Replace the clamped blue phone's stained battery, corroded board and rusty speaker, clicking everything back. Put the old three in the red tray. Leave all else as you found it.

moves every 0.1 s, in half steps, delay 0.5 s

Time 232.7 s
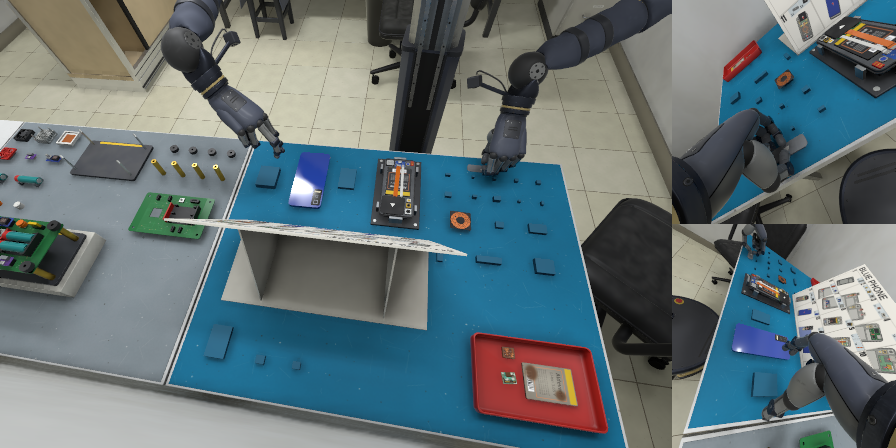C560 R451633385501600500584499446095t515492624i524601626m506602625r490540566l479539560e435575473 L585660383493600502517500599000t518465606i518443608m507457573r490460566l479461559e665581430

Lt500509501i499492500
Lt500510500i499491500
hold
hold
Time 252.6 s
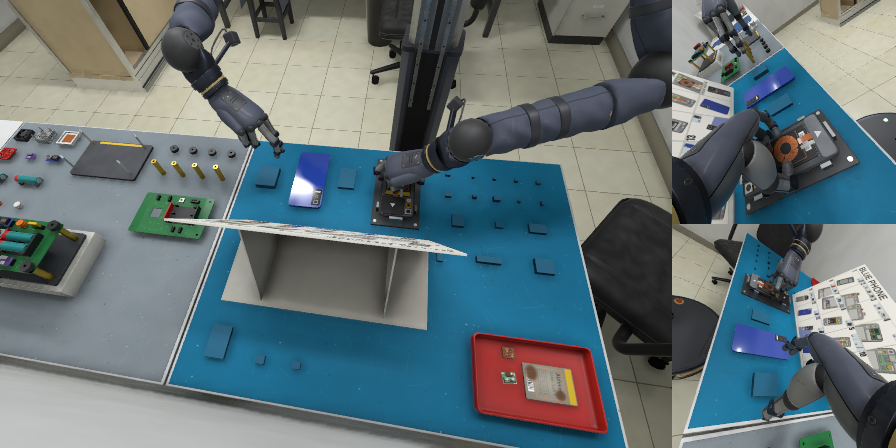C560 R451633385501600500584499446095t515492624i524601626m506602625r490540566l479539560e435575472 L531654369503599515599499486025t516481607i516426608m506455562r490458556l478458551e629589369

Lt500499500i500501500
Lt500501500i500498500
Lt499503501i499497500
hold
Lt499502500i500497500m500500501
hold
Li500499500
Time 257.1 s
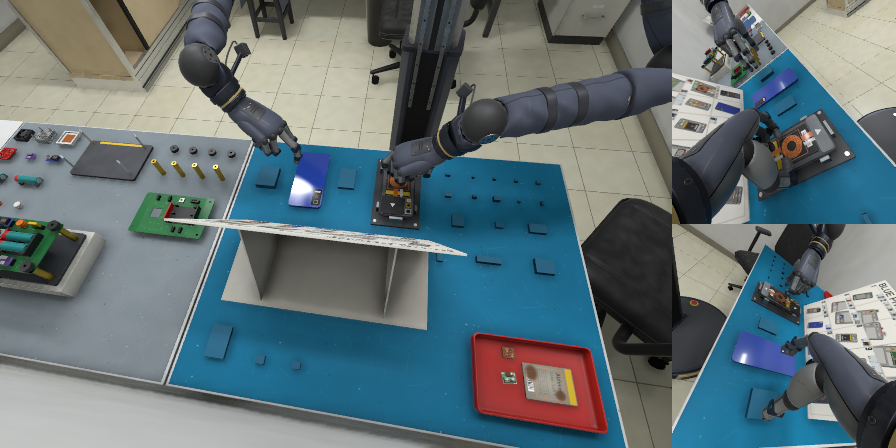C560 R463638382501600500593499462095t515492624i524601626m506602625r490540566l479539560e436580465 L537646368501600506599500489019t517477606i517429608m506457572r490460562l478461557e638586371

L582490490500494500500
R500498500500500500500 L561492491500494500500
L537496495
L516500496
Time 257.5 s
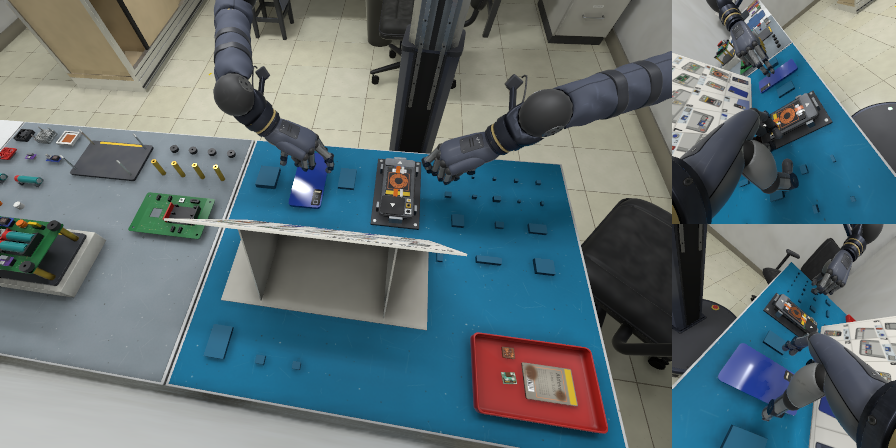C560 R477645378500600500599500484095t515492624i524601626m506602625r490540566l479539560e442588454 L556643365500600507600501495021t517478607i517428608m506456574r490460564l478461559e657574375

hold
hold
hold
hold
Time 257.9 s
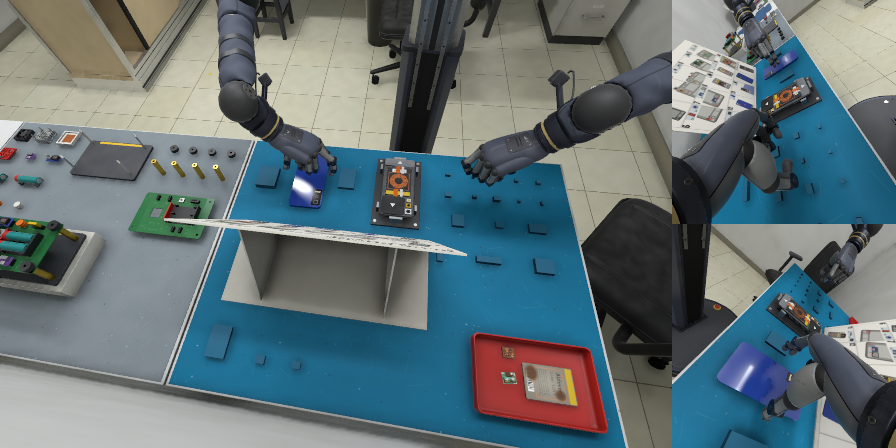C560 R478648378501600500599499487095t515492624i524601626m506602625r490540566l479539560e442589454 L576640362499600507600501502021t517479606i517428608m506456574r490460566l479461560e670561380

R500518500
R497534500
R497540500
R497538500499498501500
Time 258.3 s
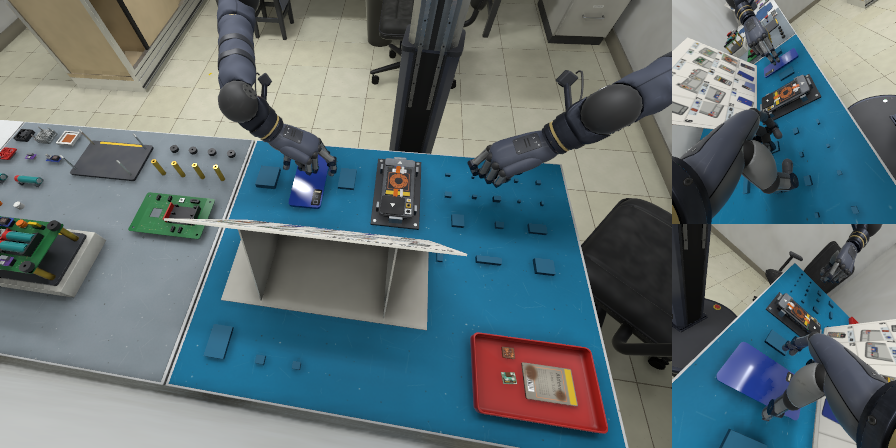C560 R478648377501600500599499487095t515492624i524601626m506602625r490540566l479539560e442589454 L578640362499600507600501502021t517479606i517428608m506456574r490460566l479461560e671560380

R499528499
R500516500
R500508500
hold
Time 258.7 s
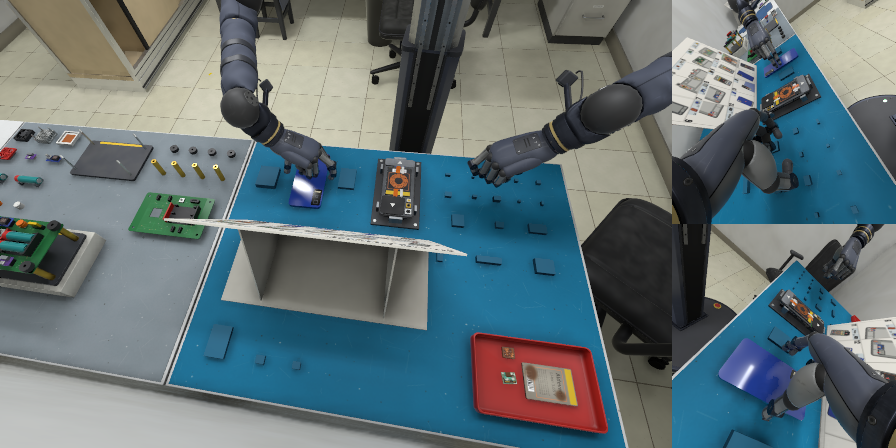C560 R478651377501600500599499487095t515492624i524601626m506602625r490540566l479539560e443589453 L578640362499600507600500502021t517479606i517428608m506456574r490460566l479461560e671560380

hold
R500502500501500501500t500504500i500496500m500496500
Rt500512500i500488500m500488500
Rt500512500
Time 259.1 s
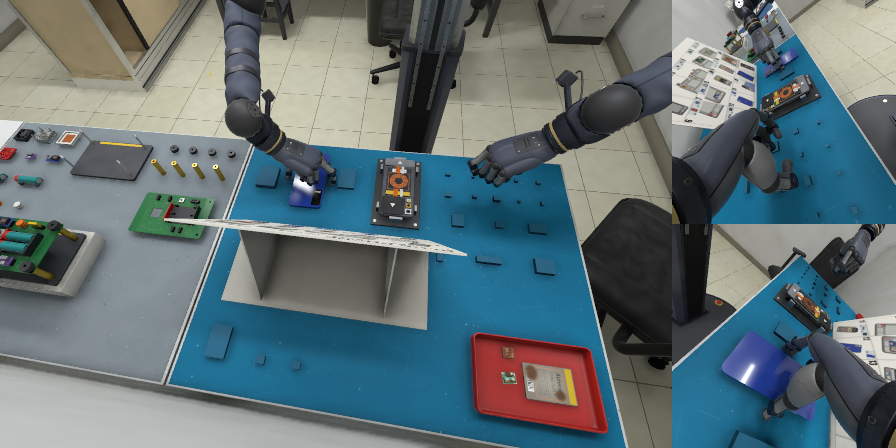C560 R478658377500600499599500488095t515492624i524601626m506602625r490540566l479539560e445591452 L578640362499600507600500502021t517479606i517428608m506456574r490460566l479461560e671560380

Rt500510499i500492499m500488500
Rt500502500i500501500m500500501
Rt501509501i499497501m500499500r500500497l501501498
Rt501516501i499493501m500496500
Rt501515501r500500497l501500497
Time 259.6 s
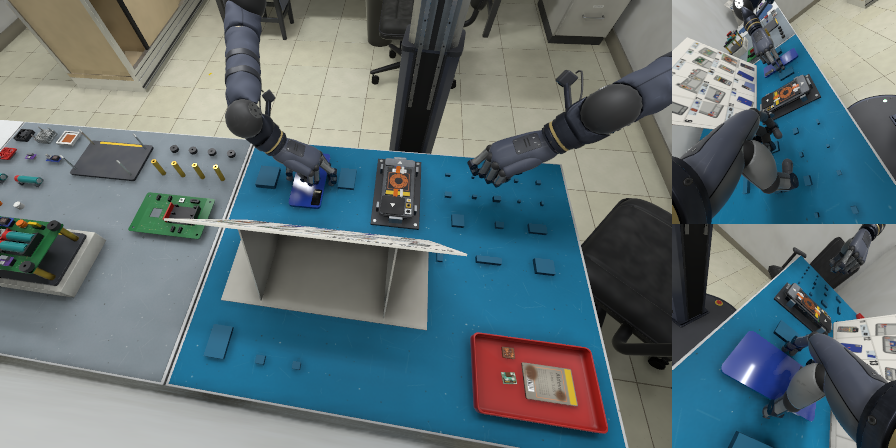C560 R478658377500600500599500488086t515497625i524596626m506600625r490540566l479539560e445591452 L578640362499600507600500502021t517479606i517428608m506456574r490460566l479461560e671560380

R500500500t501517500i499487500m500491500r500500497l501500497
R500496500r500500497
R499490501r500500497l500500498
R500480500r500500497l500500498
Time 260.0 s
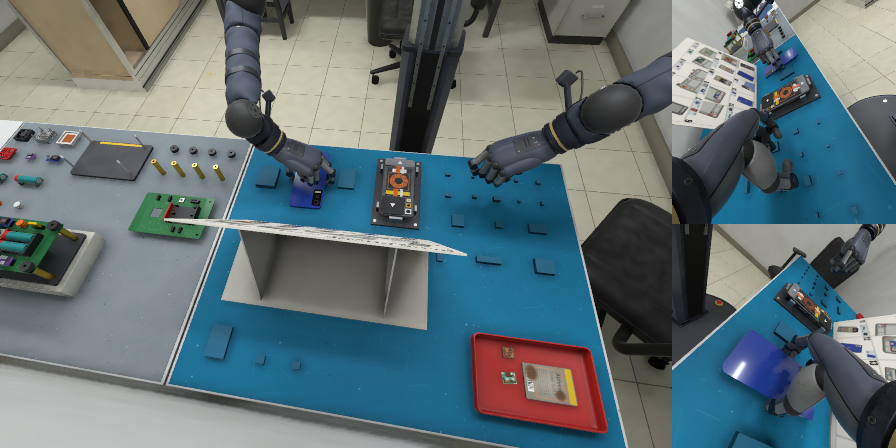C560 R478658377500600500599500488076t515502624i524593625m506593625r490540566l479539559e445591452 L578640362499600507600500502021t517479606i517428608m506456574r490460566l479461560e671560380

R500470500
R500470500i500489501r500501497l500501498
R500476500
R500486500
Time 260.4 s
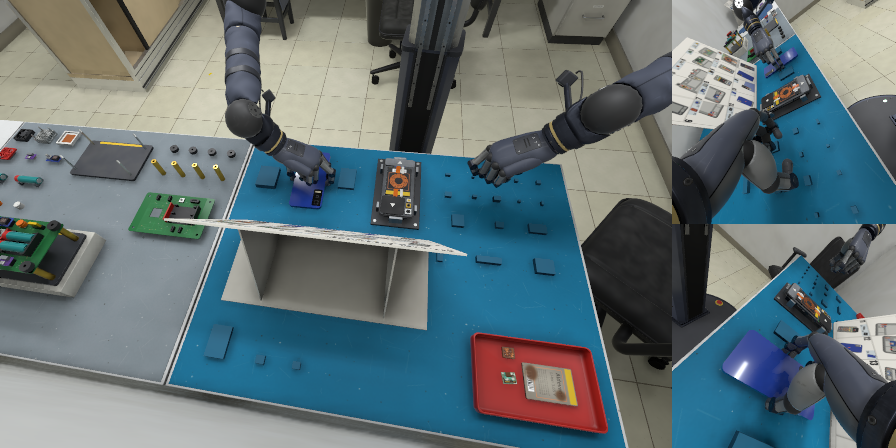C560 R478658377500600500599500488074t515503625i523592625m506592625r490540561l479539556e445591452 L578640362499600507600500502021t517479606i517428608m506456574r490460566l479461560e671560380

Rt500518500i499489500r499501499l500501499
hold
hold
R516482499r500501499l500501499
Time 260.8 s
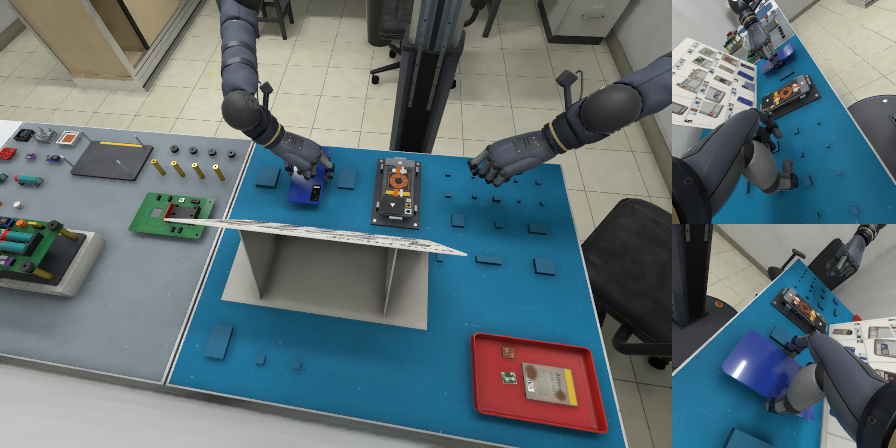C560 R477652377500600500599500488074t515503625i524591625m506592625r490540559l479540553e443589453 L578640362499600507600500502021t517479606i517428608m506456574r490460566l479461560e671560380

R535466494
R565474487e524520488
R594490482497502500500
R606498481
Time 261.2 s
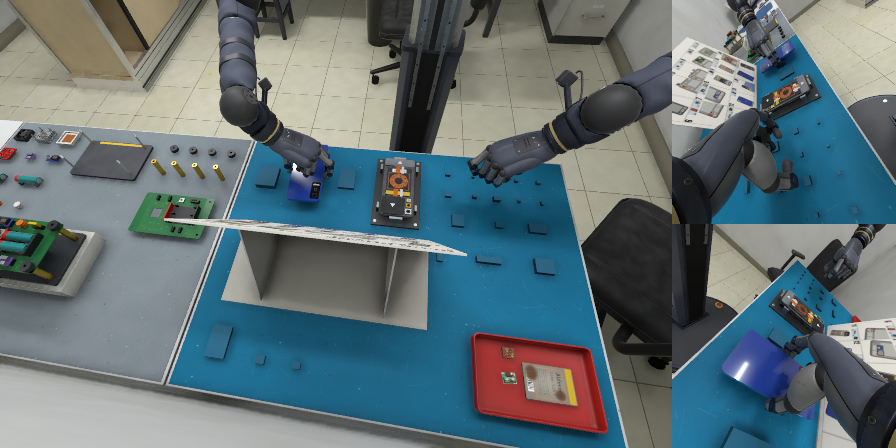C560 R477650377500600500599500488074t515503625i524591626m506592625r490542557l478541552e443589453 L578640362499600507600500502021t517479606i517428608m506456574r490460566l479461560e671560380

R609498481
R609500481497500500500
R608500480
R605500482497502500500t502518500e567530469
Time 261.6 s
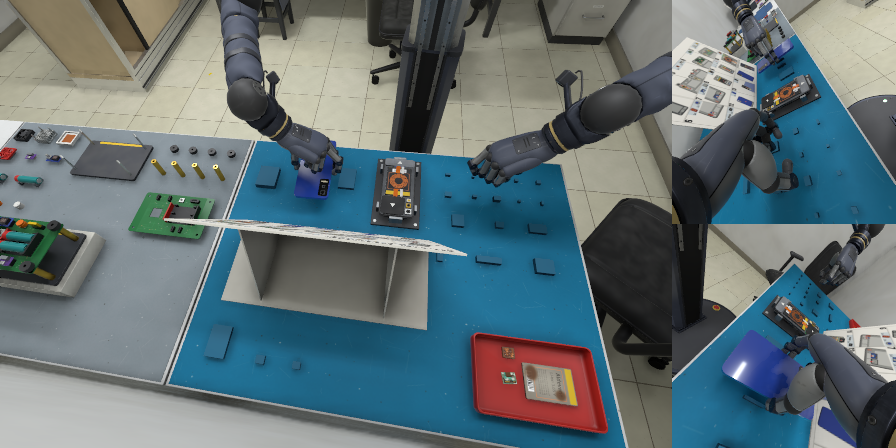C560 R485646376500600500599500488074t514503625i524591625m506592625r490542556l478542551e445591451 L578640362500600507600500502021t517479606i517428608m506456574r490460566l479461560e671560380

R598502484497502500500e566526473
R572512489
R543522492
R517516498
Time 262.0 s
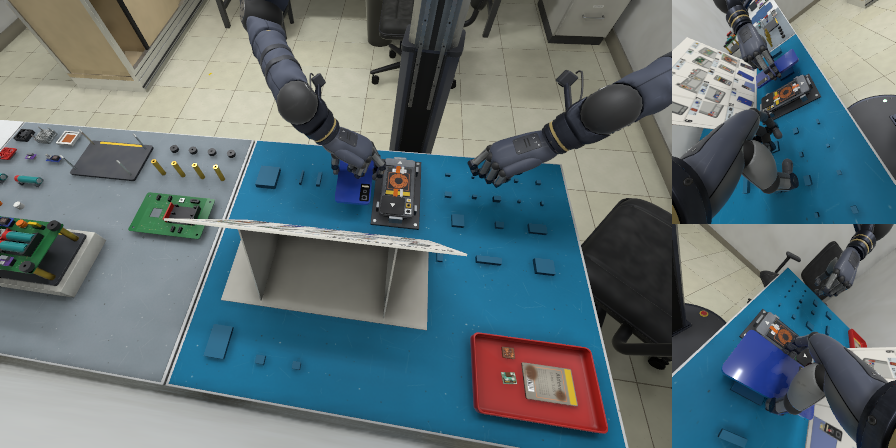C560 R509646371499600498599500487074t514503625i524591625m506592625r490542556l478542551e456598445 L578640362499600507600500502021t517479606i517428608m506456574r490460566l479461560e671560380

hold
hold
R500500500
hold
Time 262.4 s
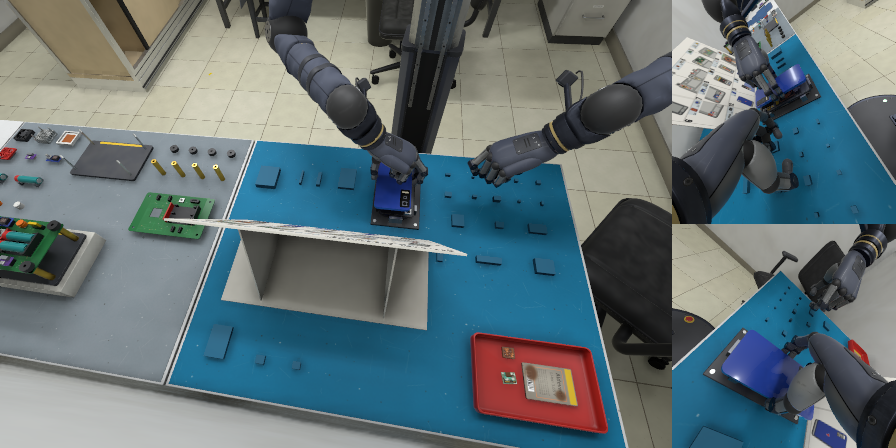C560 R528646367499600497599500486074t515503625i524591625m506592625r490542556l478542551e469604438 L578640362499600507600500502021t517479606i517428608m506456574r490460566l479461560e671560380

hold
hold
R497510500
R497520500
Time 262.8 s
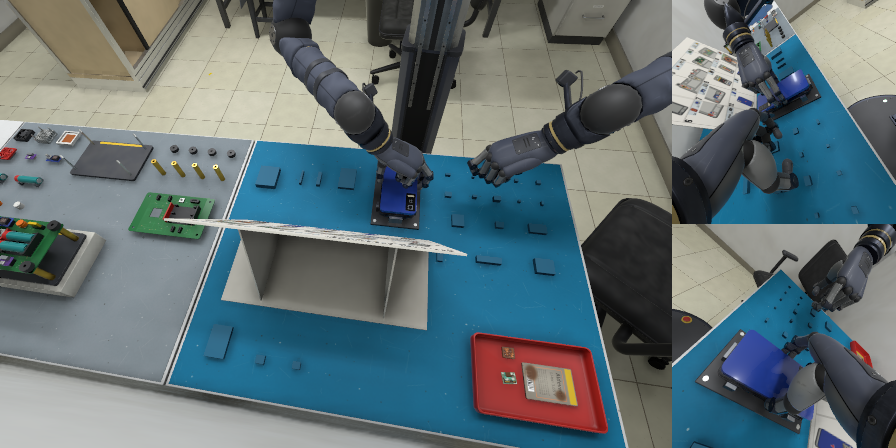C560 R531649367499600497599500486074t515503625i524591625m506592625r490542556l478542551e470604437 L578640362499600507600500502021t517479606i517428608m506456574r490460566l479461560e671560380

R497518500
R500510500
hold
R500502500
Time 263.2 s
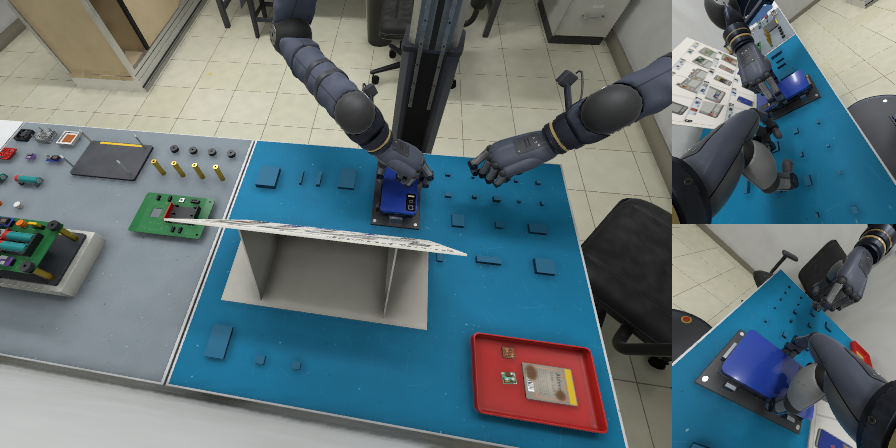C560 R531649366499600497599500486074t515503625i524591625m506592625r490542556l478542551e470604437 L578640362499600507600500502021t517479606i517428608m506456574r490460566l479461560e671560380

R500502500500498500500
hold
R500500500500502500500
R500500500500506500500
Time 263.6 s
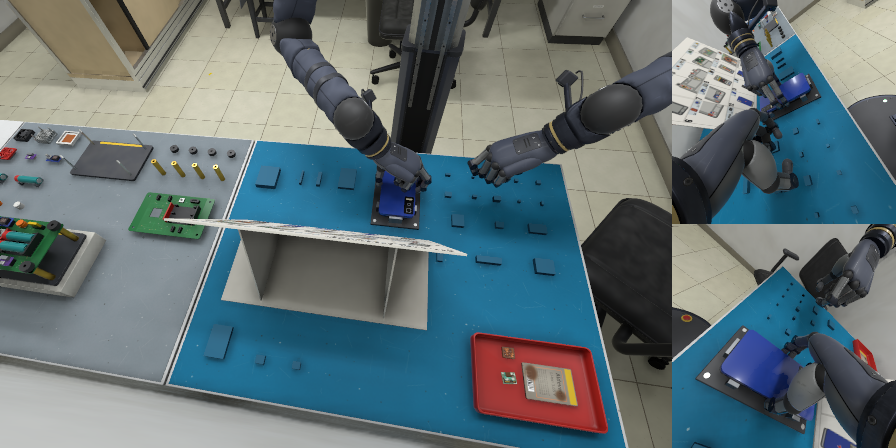C560 R531652366499600497599500486074t516503625i524591625m506592625r490542556l478542551e471604438 L578640362499600507600500502021t517479606i517428608m506456574r490460566l479461560e671560380

hold
R500502500500498500500
hold
hold
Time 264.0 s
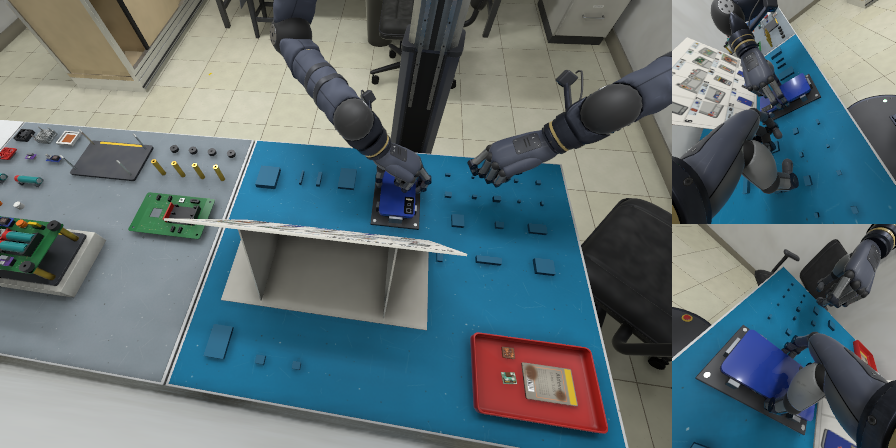C560 R531653366500600496599500487074t516503625i524591625m506591625r490542556l478542551e471604438 L578640362499600507600500502021t517479606i517428608m506456574r490460566l479461560e671560380

Rt500514500i499492500m500495499
Rt500505500i500497500m500498500
Rt500499500i500501500m500501500
Rt500498500i500502500m500502500
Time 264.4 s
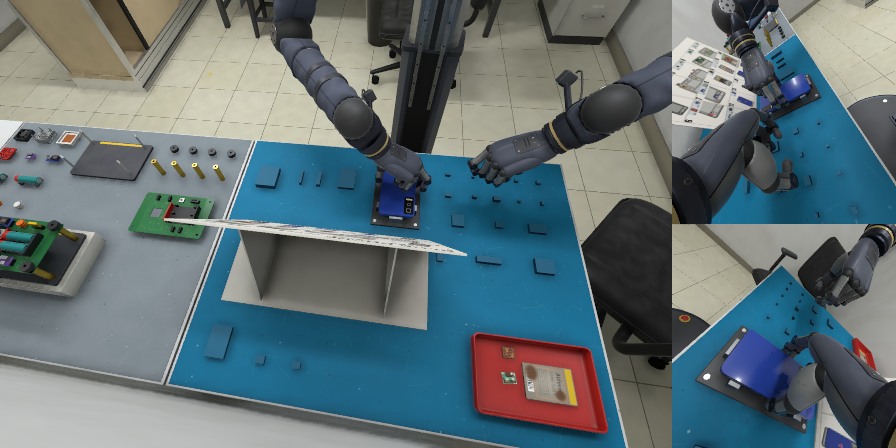C560 R531653366500600496599500485074t515503625i524591625m507592625r490542556l478542551e471604438 L578640362499600507600500502021t517479606i517428608m506456574r490460566l479461560e671560380

Rt500497500i500503500m500503500
Rt500496500i500504500m500504500
Rt500496500i500505500m500505500r500500503l501498502
Rr500499504l500499503
Rr500498507l501498506
Rr500500504l500499503
Rr500500504l501498503
Rr500500502l500499503
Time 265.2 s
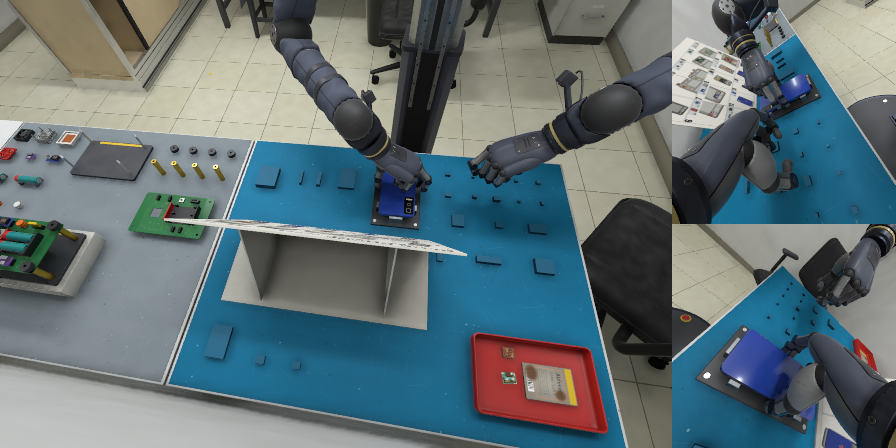C560 R531653366500600497599500486080t515499624i524594625m507594625r490542556l478542551e471604438 L578640362499600507600500502021t517479606i517428608m506456574r490460566l479461560e671560380

R500498500r500500502
R500494500r500500502
R500488500
R500482500503498500500r500499501
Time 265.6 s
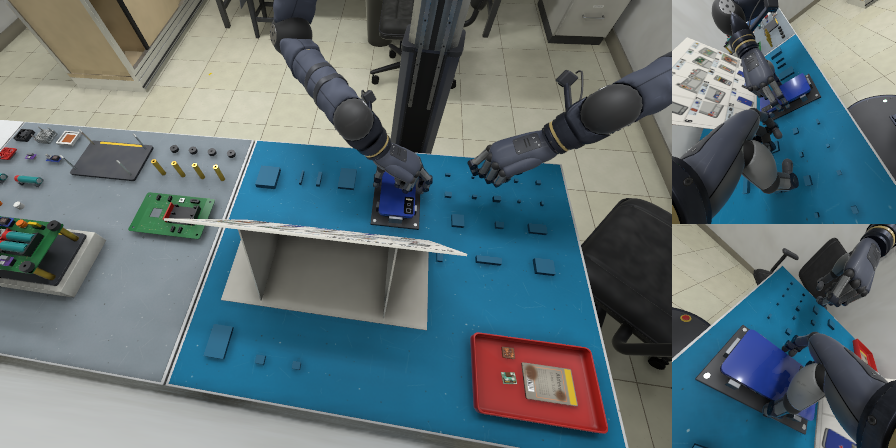C560 R531653366500600497599500486088t515496624i524599625m507598625r490541562l479540556e471604438 L578640362499600507600500502021t517479606i517428608m506456574r490460566l479461560e671560380

R500480500506498500500
R500486500
R499496499503500500500
hold
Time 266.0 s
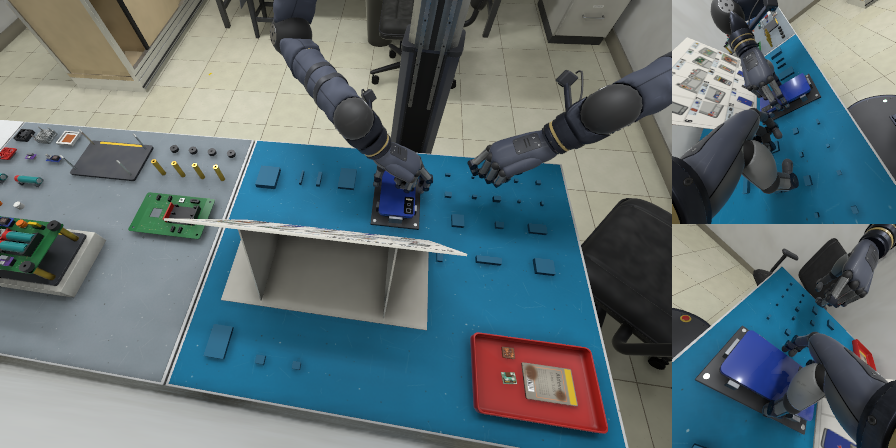C560 R531652366500600497599500486088t515496624i524599625m507598625r490541565l478539559e471604438 L578640362499600507600500502021t517479606i517428608m506456574r490460566l479461560e671560380

R500500500
hold
hold
Rt500508500i500491500m500491500
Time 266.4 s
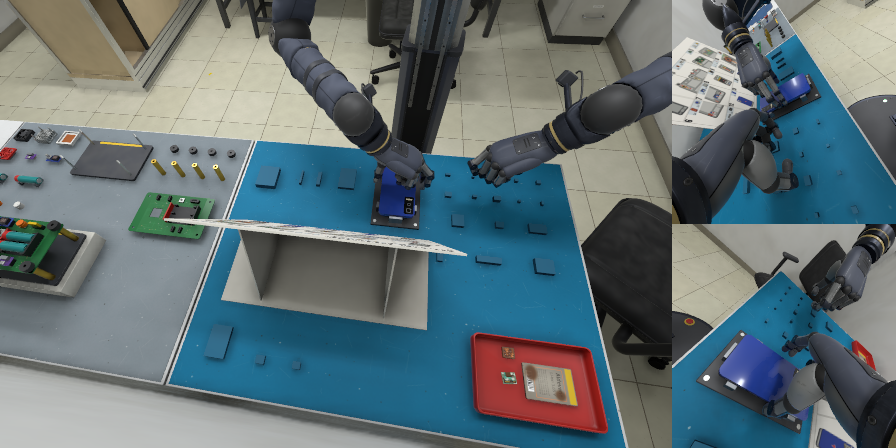C560 R531649366500600499599500487088t515496624i524599625m507598625r490540566l478539559e470604436 L578640362499600507600500502021t517479606i517428608m506456574r490460566l479461560e671560380

Rt500512500i500487500m500488500
Rt500511500i500488500m500488500
Rt500511500i500488500m500488500
Rt500511500i500489500m500489500
Rt500505500i500497500m500498500
Rt501521497i499490499m499491498r500500498l501501499
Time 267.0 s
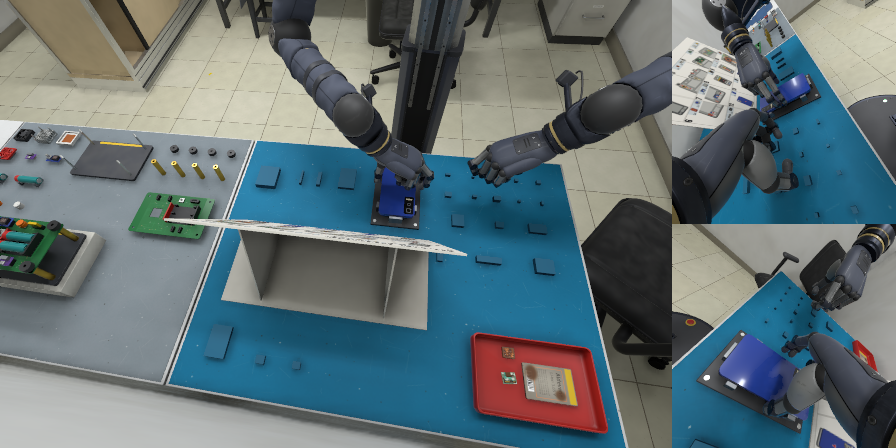C560 R531649366500600500599500487085t515497625i524597625m507597625r490540566l478539559e470604436 L578640362499600507600500502021t517479606i517428608m506456574r490460566l479461560e671560380

Rt500503500i500498500m500497500r500500501l501500501
Rt501514498i499491499m500491499r500500499l501500500
Rt499493501i500502500m500501501r500500501l500500501
hold
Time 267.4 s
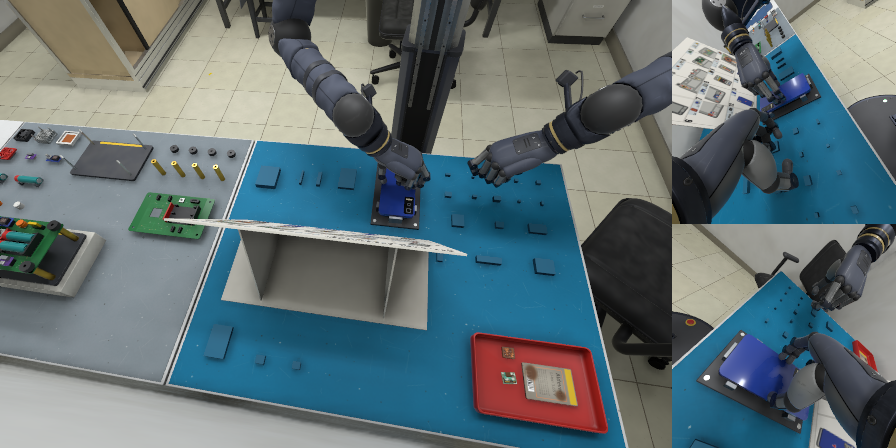C560 R531649366500600500599500487054t515512625i524580625m507581625r490540566l478539559e470604436 L578640362499600507600500502021t517479606i517428608m506456574r490460566l479461560e671560380

hold
hold
hold
hold
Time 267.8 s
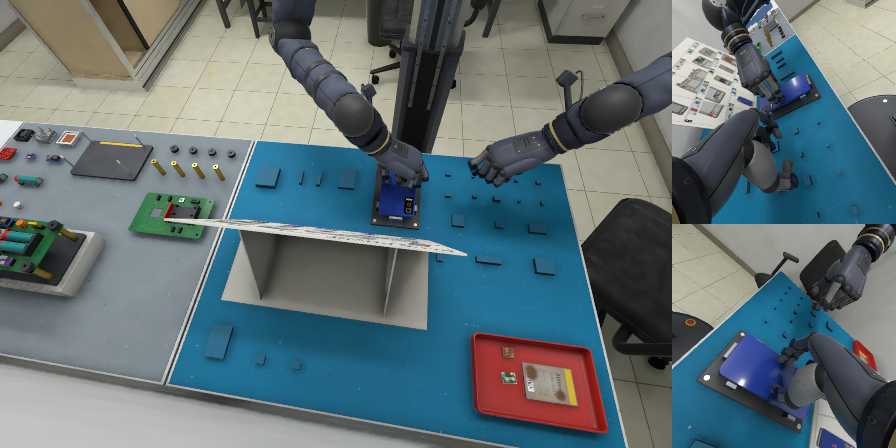C560 R531649366500600500599500487036t516523624i523574625m506574625r490540566l479539559e470604436 L578640362499600507600500502021t517479606i517428608m506456574r490460566l479461560e671560380

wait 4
R500502500
R500504500
R500510500
R501514501
R499520501
R499528501i500501501
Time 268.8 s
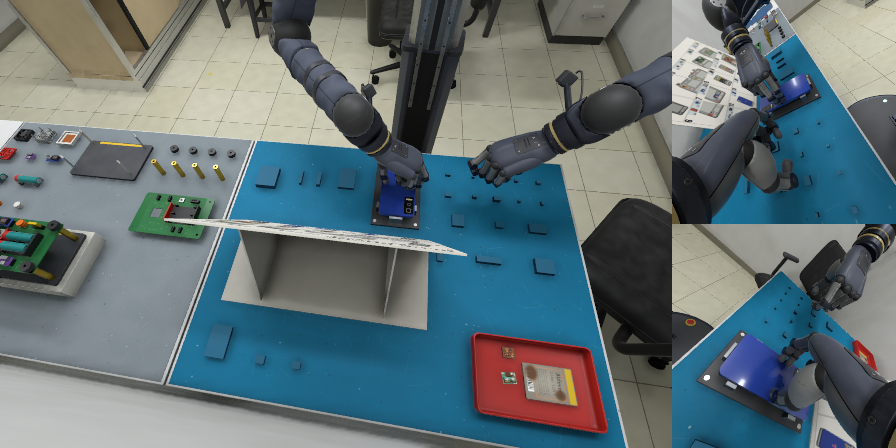C560 R531649366500600500599500487043t515518624i523576625m506576625r490540566l479539560e470604436 L578640362499600507600500502021t517479606i517428608m506456574r490460566l479461560e671560380

R499532501i501502501m500502501
R497534500t500502500
Ri500504501m501503501
R494526503t500504500i500505501
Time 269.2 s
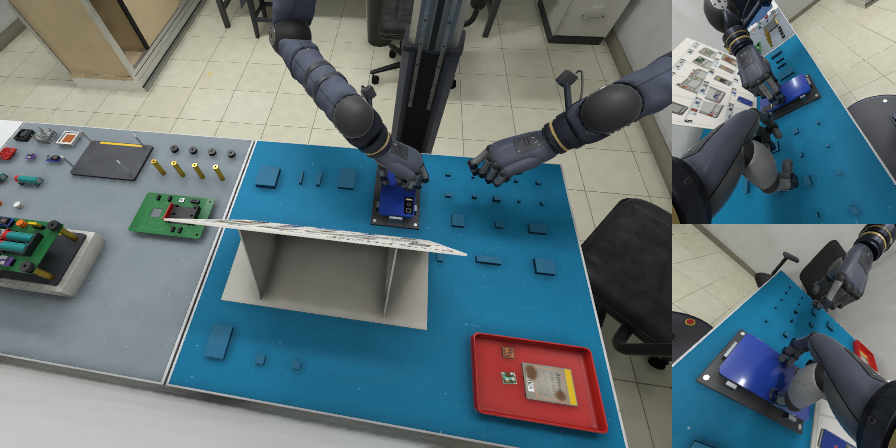C560 R531650366500600500599500487043t515517624i523575625m506575625r490540566l479539560e470604436 L578640362499600507600500502021t517479606i517428608m506456574r490460566l479461560e671560380

R494512503i500506501
R496506501t500505500i500506501m500503501
R497506503
R500506503t499503500i500505501
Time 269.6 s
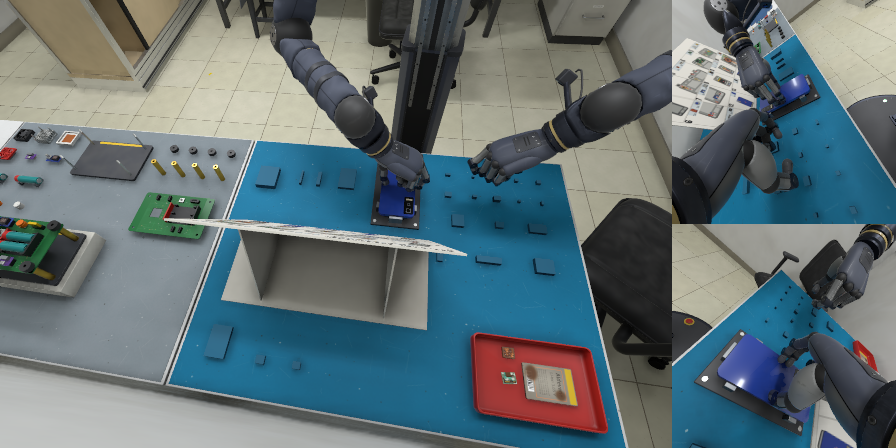C560 R532650366500600499599500487045t515515624i524573625m506575625r490540566l479539560e471604435 L578640362499600507600500502021t517479606i517428608m506456574r490460566l479461560e671560380

hold
Ri500504501m500500501
R500494503t500491500i500513500m500509500
R497472503t500484500i499521499m500516500
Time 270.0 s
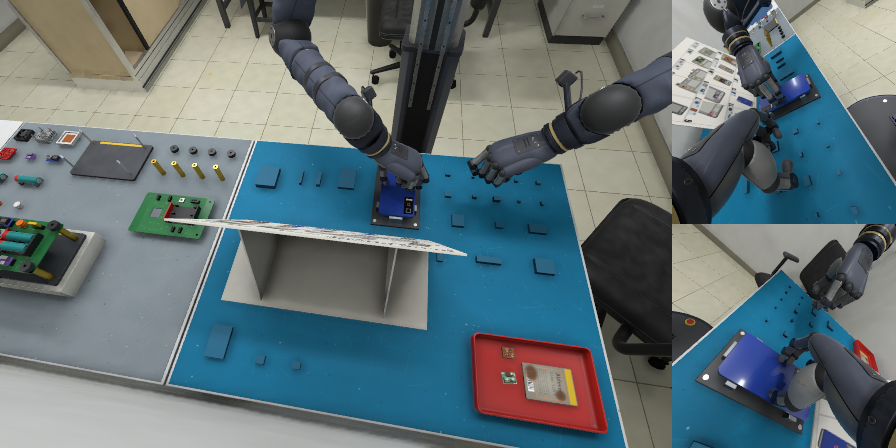C560 R531650366500600500599500487044t516517624i524575625m507577625r490540566l479539560e470604436 L578640362499600507600500502021t517479606i517428608m506456574r490460566l479461560e671560380

R483450508i500513499m500513499e486496505
R456442517i500502500m500505500e468490519
R431450530t500497500m500499500
R416464536i500496500
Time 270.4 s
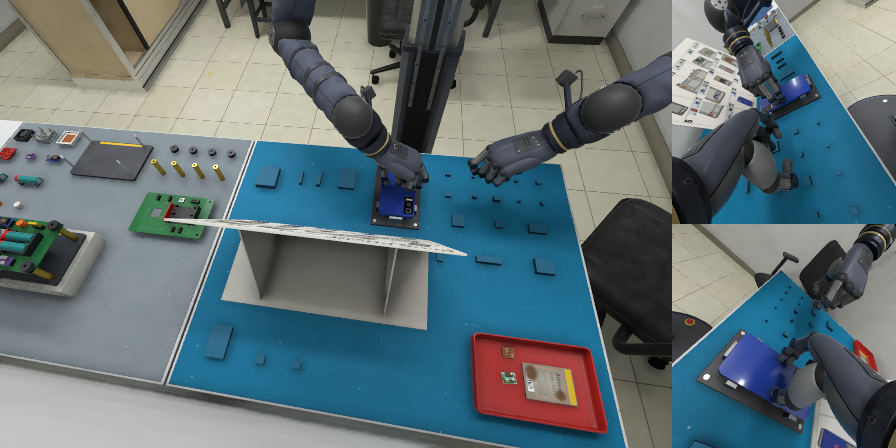C560 R531650366500600500599500487042t515520624i524576626m506577625r490540566l479539560e470604436 L578640362499600507600500502021t517479606i517428608m506456574r490460566l479461560e671560380

R410472539
R410474539
R413474536e442464550
R417476535
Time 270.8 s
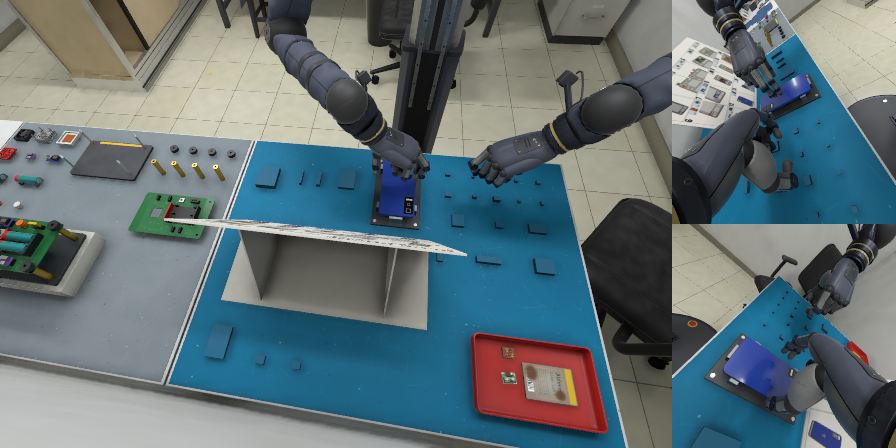C560 R528642368500600500599500487072t515506624i523594625m506592625r490540566l479539560e466603438 L578640362499600507600500502021t517479606i517428608m506456574r490460566l479461560e671560380

R429480530
R446484522
R466492513
R486498505
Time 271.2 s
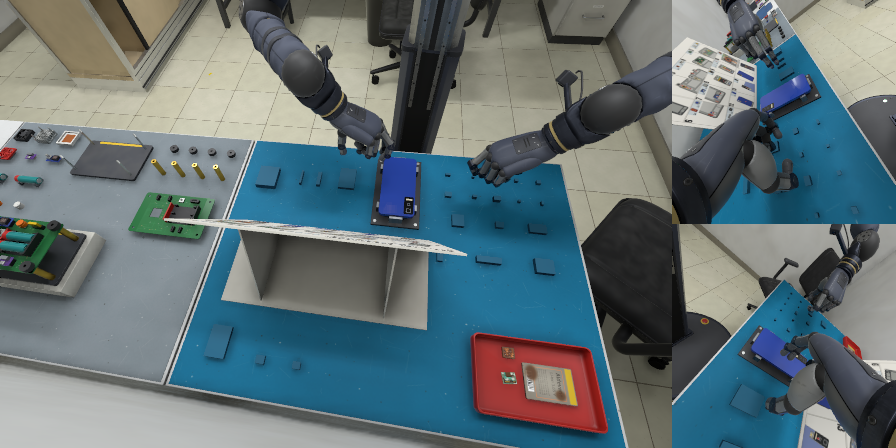C560 R510634376500600499599500487071t515504624i523589625m506590626r490540566l479539560e452596448 L578640362499600507600500502021t517479606i517428608m506456574r490460566l479461560e671560380

R499500501
R500500500500500500500
R500500500
hold
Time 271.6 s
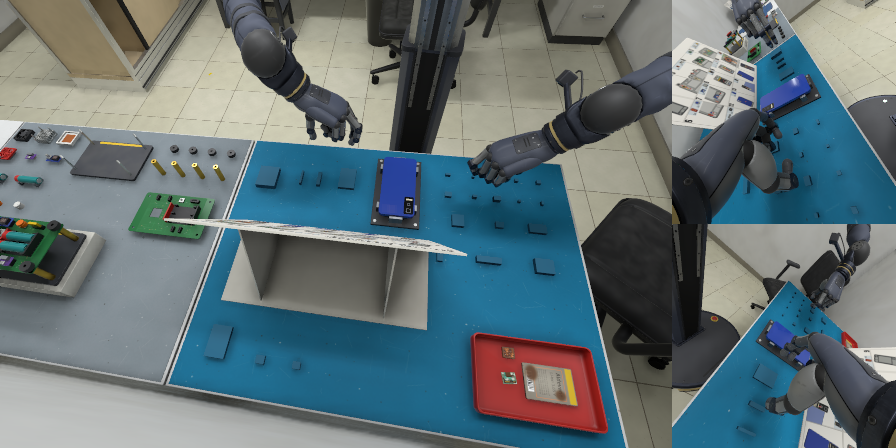C560 R493629383500600499599500486071t515504624i523589625m506590626r490540566l479539560e442588457 L578640362499600507600500502021t517479606i517428608m506456574r490460566l479461560e671560380

hold
hold
hold
hold
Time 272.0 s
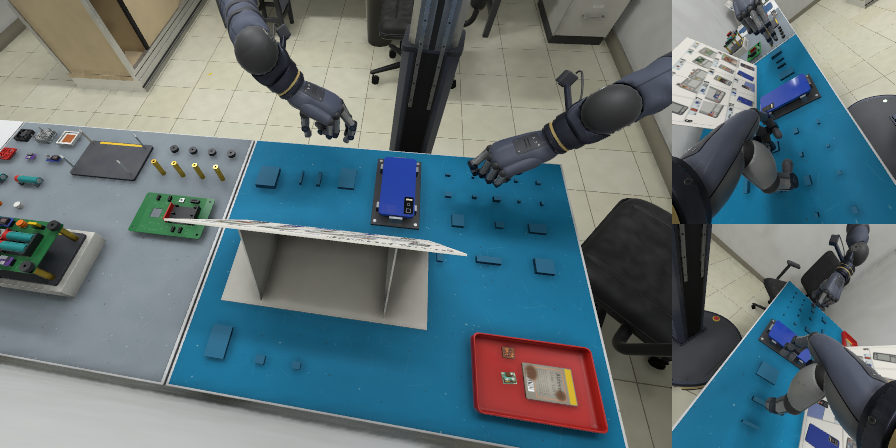C560 R491628385500600500599500487071t515504624i523589625m506590626r490540566l479539560e441587458 L578640362499600507600500502021t517479606i517428608m506456574r490460566l479461560e671560380

hold
hold
hold
hold
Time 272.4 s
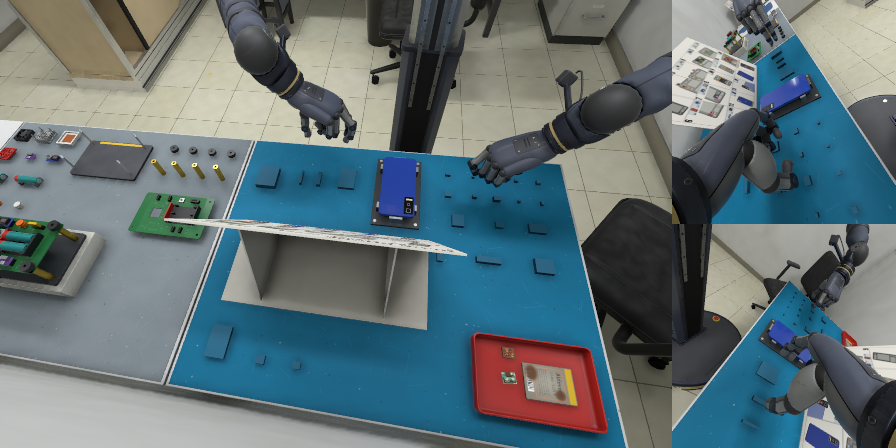C560 R490628385500600500599500487071t515504624i523589625m506590626r490540566l479539560e441587458 L578640362499600507600500502021t517479606i517428608m506456574r490460566l479461560e671560380

hold
hold
hold
hold
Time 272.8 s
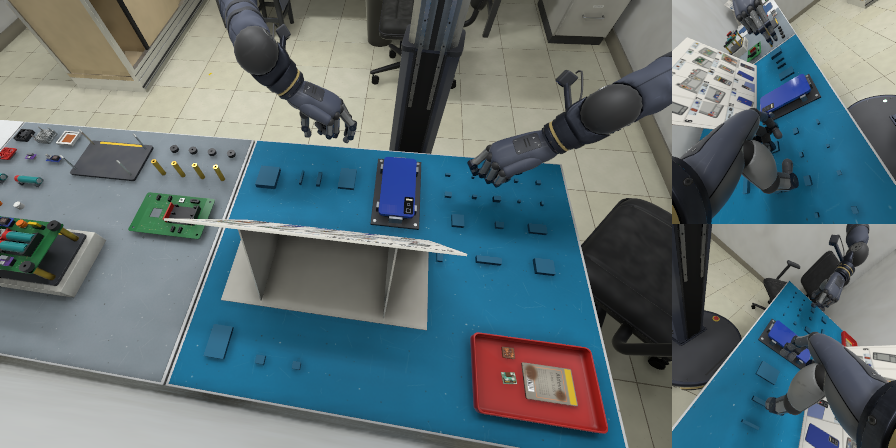C560 R490628385500600500599500487071t515504624i523589625m506590626r490540566l479539560e441587458 L578640362499600507600500502021t517479606i517428608m506456574r490460566l479461560e671560380

done
